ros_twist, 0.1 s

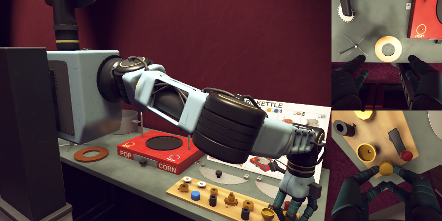R 268 -583 869, 1 0 -100, 86 -50 1, 24, tips 19 -21 130, 19 19 131, -19 6 127, -19 -6 127. L 323 278 1053, 0 0 -100, -1 -100 0, 85, tips 19 51 131, 19 -51 131, -19 -50 131, -19 50 131. Base. Camera -364 -626 1301, 79 56 -25, 57 -82 -1

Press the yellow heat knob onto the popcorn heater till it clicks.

right_twist: {linear: {x: 0.018, y: 0.110, z: 0.060}, angular: {x: 0.00, y: 0.00, z: 0.00}}
right_gripper: {position: 0.009}
right_thumb: {thumb_x: 0.000, thumb_y: 0.000, thumb_z: 0.000}
right_index: {index_x: 0.000, index_y: 0.000, index_z: 0.000}
right_middle: {middle_x: 0.000, middle_y: 0.000, middle_z: 0.000}
right_ring: {ring_x: 0.000, ring_y: 0.000, ring_z: 0.000}
left_twist: {linear: {x: 0.000, y: 0.000, z: 0.000}, angular: {x: 0.00, y: 0.00, z: 0.00}}
left_gripper: {position: 0.085}
left_thumb: {thumb_x: 0.000, thumb_y: 0.000, thumb_z: 0.000}
left_index: {index_x: 0.000, index_y: 0.000, index_z: 0.000}
left_middle: {middle_x: 0.000, middle_y: 0.000, middle_z: 0.000}
left_ring: {ring_x: 0.000, ring_y: 0.000, ring_z: 0.000}
cmd_vel: {linear: {x: 0.000, y: 0.000}, angular: {z: 0.00}}
